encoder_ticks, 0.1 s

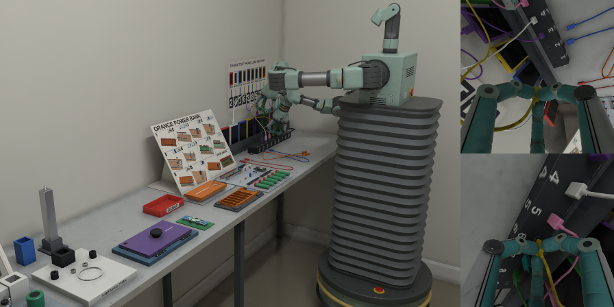R joints 47 11 -38 73 59 -108 65, 648 -131 53, 35 1 -94, 94 1 35, 9, tips 0 -6 133, 13 8 133, -14 8 133. L joints 85 19 -85 89 94 -102 102, 624 60 220, 42 0 -91, -91 -1 -42, 7, tips 0 9 131, 12 -6 133, -11 -6 132. Torso joints 385. Base. Camera -487 2041 679, 53 -80 -29, -84 -55 0
2586,2175,1616,2882,2721,824,2792,9,0,-6,133,13,8,133,-14,8,133,3016,2265,1085,3059,3112,882,3209,7,0,9,131,12,-6,133,-11,-6,132,385,0,0,2048

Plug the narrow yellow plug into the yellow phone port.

2585,2175,1615,2878,2719,829,2788,8,0,12,117,-12,-6,110,9,-5,111,3015,2265,1085,3058,3112,882,3208,5,0,-3,122,-13,4,109,14,4,108,385,0,0,2048
